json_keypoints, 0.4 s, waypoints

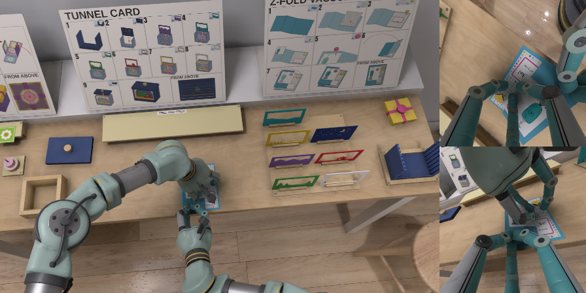R 569 126 33, 81 42 -42, -1 -70 -71, 0, tips 0 -5 146, 5 4 145, -10 3 148. L 651 101 20, 13 -28 -95, -98 7 -16, 16, tips 0 15 145, 15 -9 147, -13 -7 146. Base. Camera 340 -24 1081, 38 10 -92, 27 -96 0
{"right": {"points": [471.7, 75.9, 83.2, 568.8, 132.7, 40.5, 568.7, 118.7, 26.2], "thumb": [0.0, -4.9, 145.9], "index": [5.1, 4.0, 145.4], "middle": [-10.4, 3.5, 147.9]}, "left": {"points": [634.7, 134.6, 134.2, 633.4, 101.8, 17.4, 668.4, 99.2, 23.2], "thumb": [0.0, 14.8, 145.1], "index": [14.8, -8.9, 147.0], "middle": [-13.4, -7.3, 145.8]}, "base": [0.0, 0.0, 0.000]}

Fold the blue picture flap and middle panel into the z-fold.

{"right": {"points": [472.5, 74.8, 82.6, 569.5, 135.0, 42.7, 569.3, 113.5, 21.1], "thumb": [0.0, 10.0, 136.9], "index": [-12.9, -7.0, 131.8], "middle": [13.1, -7.6, 132.2]}, "left": {"points": [630.6, 138.9, 116.1, 612.0, 109.3, -3.4, 677.7, 103.8, 6.3], "thumb": [0.0, 41.6, 151.8], "index": [14.4, -8.7, 146.5], "middle": [-32.7, -13.1, 151.9]}, "base": [-0.1, 0.0, 0.000]}
